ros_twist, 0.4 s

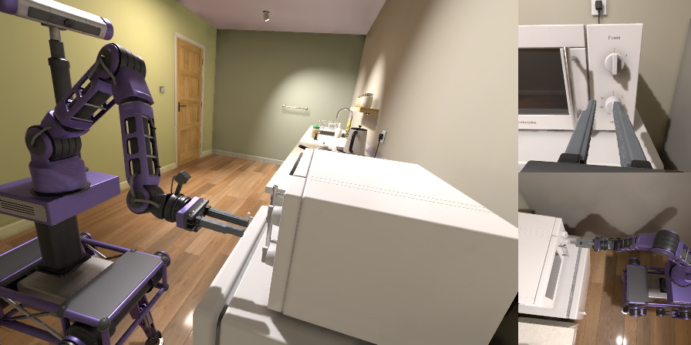R 682 -133 86, 100 -3 -7, -3 -99 -10, 26. Camera 790 -575 363, -17 94 -30, 97 21 10

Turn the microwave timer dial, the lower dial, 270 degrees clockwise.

twist: {linear: {x: 0.050, y: -0.041, z: -0.085}, angular: {x: -0.22, y: -0.03, z: -0.06}}
gripper: {position: 0.026}
